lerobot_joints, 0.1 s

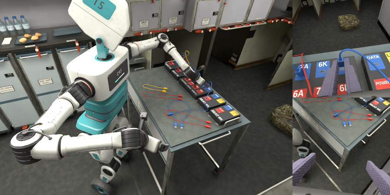R joints 128 72 -124 107 -46 67 120, 429 -228 1068, 6 63 -78, 99 -10 0, 128. L joints 96 62 -125 89 -145 57 103, 595 555 900, 54 54 -64, 71 -70 0, 15. Torso joints 384. Base. Camera 583 -691 1728, -29 71 -64, 92 38 1
{"right_j1.pos": 127.7, "right_j2.pos": 71.5, "right_j3.pos": -123.6, "right_j4.pos": 106.7, "right_j5.pos": -45.8, "right_j6.pos": 66.9, "right_j7.pos": 120.4, "right_grip.pos": 100, "left_j1.pos": 96.0, "left_j2.pos": 61.9, "left_j3.pos": -125.1, "left_j4.pos": 88.7, "left_j5.pos": -145.1, "left_j6.pos": 57.1, "left_j7.pos": 103.0, "left_grip.pos": 12, "t1.pos": 384.1, "forward.pos": 0.0, "left.pos": 0.0, "turn_left.pos": 0.0}

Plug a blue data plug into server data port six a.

{"right_j1.pos": 127.7, "right_j2.pos": 71.6, "right_j3.pos": -123.7, "right_j4.pos": 106.8, "right_j5.pos": -45.8, "right_j6.pos": 66.9, "right_j7.pos": 120.4, "right_grip.pos": 100, "left_j1.pos": 94.4, "left_j2.pos": 61.0, "left_j3.pos": -124.9, "left_j4.pos": 87.8, "left_j5.pos": -145.9, "left_j6.pos": 56.5, "left_j7.pos": 104.3, "left_grip.pos": 0, "t1.pos": 384.1, "forward.pos": 0.0, "left.pos": 0.0, "turn_left.pos": 0.0}
